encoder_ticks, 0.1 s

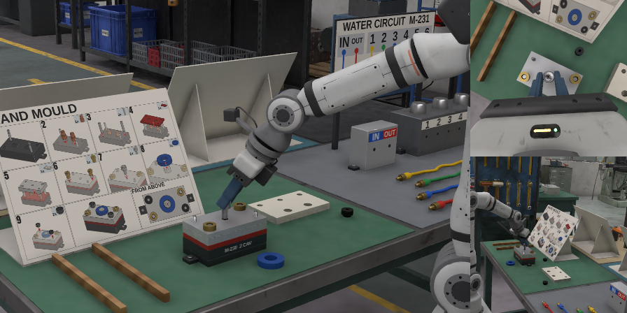R joints -28 -7 124 -1 31 1, 463 212 109, 48 25 -84, 46 -89 0, 23. Torso joints 261. Base. Camera -574 1113 624, 71 -63 -30, -66 -75 1
1730,1968,3456,2041,2398,2059,23,261,0,0,2048

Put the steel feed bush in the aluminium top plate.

1731,1974,3469,2041,2379,2059,0,261,0,0,2048
